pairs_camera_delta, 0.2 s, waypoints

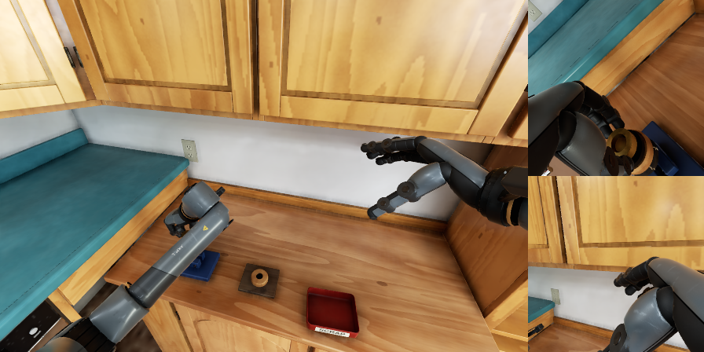R 177 4 368, -65 30 70, 20 -82 54, 96, tips 17 -13 122, 29 106 123, 6 107 125, -18 107 121. L -247 185 733, 1 83 56, 91 23 -34, 33, tips 16 -22 124, 26 -72 125, 6 -70 124, -13 -42 57. Base. Camera 721, 0 -83 -55

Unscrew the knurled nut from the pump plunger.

R: position x=-1 y=+0 z=-1 rotation rx=+0.0 ry=+0.0 rz=+0.0 | L: position x=-1 y=+0 z=-1 rotation rx=-0.1 ry=-1.9 rz=-0.7 grip=+3 thumb thumb_x=+1 thumb_y=+1 thumb_z=+0 index index_x=+0 index_y=-2 index_z=+0 middle middle_x=+0 middle_y=-2 middle_z=+0 ring ring_x=+0 ring_y=+0 ring_z=+0 | base forward=+0 left=+0 turn_left=+0.0
